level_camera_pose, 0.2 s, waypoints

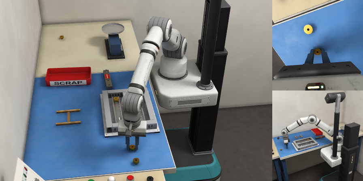R -10 1089 1161, 0 100 0, -100 0 7, 24. Base. Camera 1959, 0 57 82, 100 0 0
R498772540500600500400500507024 B500500500

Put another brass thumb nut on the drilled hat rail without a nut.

R498765540500600500400500507000
